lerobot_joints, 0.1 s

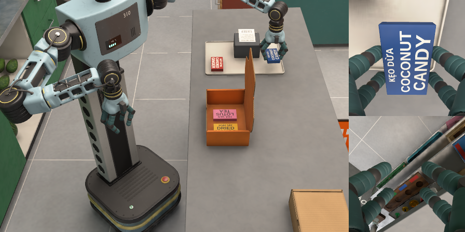R joints 63 67 -60 135 86 -100 -26, 349 -221 1060, 0 0 -100, 0 100 0, 34, tips 19 -25 131, 19 25 131, -19 25 131, -19 -25 131. L joints 68 83 -87 68 94 -72 -150, 404 607 936, 0 0 -100, 71 70 0, 50, tips 19 33 131, 19 -33 131, -19 -33 131, -19 34 131. Torso joints 785. Base. Camera 1267 -778 2070, -55 48 -68, 70 71 -5
{"right_j1.pos": 63.2, "right_j2.pos": 67.3, "right_j3.pos": -60.1, "right_j4.pos": 134.6, "right_j5.pos": 86.2, "right_j6.pos": -100.4, "right_j7.pos": -25.8, "right_grip.pos": 30, "right_thumb_x.pos": 18.5, "right_thumb_y.pos": -25.2, "right_thumb_z.pos": 130.9, "right_index_x.pos": 18.6, "right_index_y.pos": 24.7, "right_index_z.pos": 131.2, "right_middle_x.pos": -18.6, "right_middle_y.pos": 24.5, "right_middle_z.pos": 131.1, "right_ring_x.pos": -18.6, "right_ring_y.pos": -25.0, "right_ring_z.pos": 131.1, "left_j1.pos": 68.2, "left_j2.pos": 82.5, "left_j3.pos": -87.0, "left_j4.pos": 68.3, "left_j5.pos": 94.4, "left_j6.pos": -71.6, "left_j7.pos": -150.2, "left_grip.pos": 45, "left_thumb_x.pos": 18.5, "left_thumb_y.pos": 33.3, "left_thumb_z.pos": 130.8, "left_index_x.pos": 18.6, "left_index_y.pos": -33.2, "left_index_z.pos": 131.0, "left_middle_x.pos": -18.6, "left_middle_y.pos": -33.1, "left_middle_z.pos": 131.0, "left_ring_x.pos": -18.6, "left_ring_y.pos": 33.5, "left_ring_z.pos": 130.8, "t1.pos": 785.0, "forward.pos": 0.0, "left.pos": 0.0, "turn_left.pos": 0.0}

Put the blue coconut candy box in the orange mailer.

{"right_j1.pos": 63.2, "right_j2.pos": 67.4, "right_j3.pos": -60.1, "right_j4.pos": 134.7, "right_j5.pos": 86.2, "right_j6.pos": -100.4, "right_j7.pos": -25.8, "right_grip.pos": 30, "right_thumb_x.pos": 18.5, "right_thumb_y.pos": -25.5, "right_thumb_z.pos": 130.9, "right_index_x.pos": 18.6, "right_index_y.pos": 24.9, "right_index_z.pos": 130.6, "right_middle_x.pos": -18.6, "right_middle_y.pos": 25.5, "right_middle_z.pos": 130.5, "right_ring_x.pos": -18.6, "right_ring_y.pos": -25.4, "right_ring_z.pos": 130.8, "left_j1.pos": 69.1, "left_j2.pos": 83.8, "left_j3.pos": -86.4, "left_j4.pos": 70.7, "left_j5.pos": 93.7, "left_j6.pos": -73.0, "left_j7.pos": -149.1, "left_grip.pos": 32, "left_thumb_x.pos": 18.5, "left_thumb_y.pos": 24.9, "left_thumb_z.pos": 129.9, "left_index_x.pos": 18.6, "left_index_y.pos": -19.7, "left_index_z.pos": 128.4, "left_middle_x.pos": -18.6, "left_middle_y.pos": -19.6, "left_middle_z.pos": 128.4, "left_ring_x.pos": -18.6, "left_ring_y.pos": 20.6, "left_ring_z.pos": 128.2, "t1.pos": 785.0, "forward.pos": 0.0, "left.pos": 0.0, "turn_left.pos": 0.0}
